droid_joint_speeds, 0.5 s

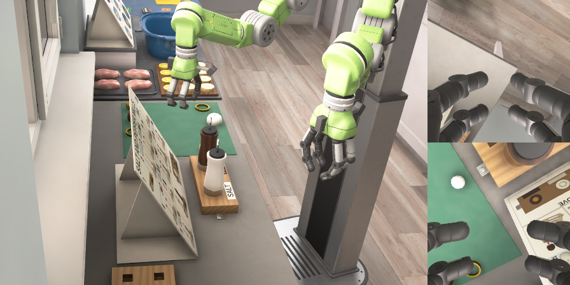R joints -23 11 34 67 122 146 96, 517 -12 200, 0 1 -100, 67 75 0, 48, tips 19 -32 130, 18 32 130, -18 32 131, -18 -32 131. L joints 45 -10 78 49 109 160 -10, 384 502 288, 0 0 -100, -26 97 0, 21, tips 18 18 147, 18 -18 147, -18 -18 146, -18 18 147. Torso joints 824. Base. Camera 994 1253 887, -36 -78 -51, -92 37 8

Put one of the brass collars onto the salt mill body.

[0.42, 0.23, -0.38, -0.10, 0.33, -0.46, 0.23, 0.61, 0.000, 0.000, 0.000, 0.000, 0.000, 0.000, 0.000, 0.000, 0.000, 0.000, 0.000, 0.000, 0.00, 0.00, 0.00, 0.00, 0.00, 0.00, 0.00, 0.83, 0.000, 0.000, 0.000, 0.000, 0.000, 0.000, 0.000, 0.000, 0.000, 0.000, 0.000, 0.000, 0.000, 0.000, 0.000, 0.000]
